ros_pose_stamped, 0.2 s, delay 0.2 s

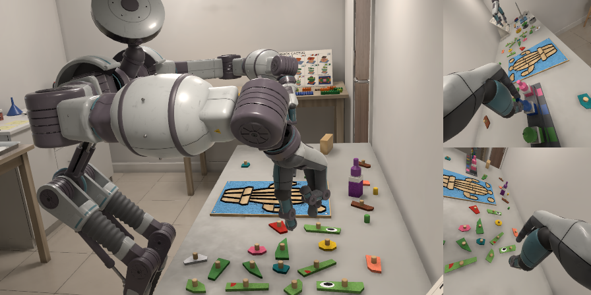R 743 -675 193, 0 0 -100, 62 78 0, 25, tips 21 26 154, 23 89 155, 9 54 93. L 674 129 144, 3 -1 -100, -23 97 -1, 1, tips 22 -43 153, 24 -72 155, 9 -56 79. Base. Camera 766 -1417 557, -21 93 -29, 98 20 -8
right_pose: {position: {x: 0.7428, y: -0.6751, z: 0.1930}, orientation: {x: 0.330, y: 0.944, z: 0.002, w: 0.001}}
right_gripper: {position: 0.0251}
right_thumb: {thumb_x: 0.0212, thumb_y: 0.0262, thumb_z: 0.1535}
right_index: {index_x: 0.0225, index_y: 0.0894, index_z: 0.1546}
right_middle: {middle_x: 0.0086, middle_y: 0.0540, middle_z: 0.0928}
left_pose: {position: {x: 0.6737, y: 0.1294, z: 0.1438}, orientation: {x: -0.116, y: 0.993, z: -0.005, w: 0.014}}
left_gripper: {position: 0.0009}
left_thumb: {thumb_x: 0.0218, thumb_y: -0.0426, thumb_z: 0.1529}
left_index: {index_x: 0.0241, index_y: -0.0718, index_z: 0.1552}
left_middle: {middle_x: 0.0089, middle_y: -0.0560, middle_z: 0.0785}
base: {forward: 0.0000, left: 0.0000, turn_left: 0.000}

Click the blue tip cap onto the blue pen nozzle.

right_pose: {position: {x: 0.7428, y: -0.6750, z: 0.1932}, orientation: {x: 0.330, y: 0.944, z: 0.002, w: 0.001}}
right_thumb: {thumb_x: 0.0211, thumb_y: 0.0257, thumb_z: 0.1530}
right_index: {index_x: 0.0231, index_y: 0.0892, index_z: 0.1546}
right_middle: {middle_x: 0.0086, middle_y: 0.0541, middle_z: 0.0930}
left_pose: {position: {x: 0.6737, y: 0.1294, z: 0.1375}, orientation: {x: -0.116, y: 0.993, z: -0.005, w: 0.014}}
left_gripper: {position: 0.0000}
left_thumb: {thumb_x: 0.0246, thumb_y: -0.0556, thumb_z: 0.1489}
left_index: {index_x: 0.0261, index_y: -0.0585, index_z: 0.1505}
left_middle: {middle_x: 0.0089, middle_y: -0.0560, middle_z: 0.0784}
base: {forward: -0.0001, left: 0.0000, turn_left: 0.000}
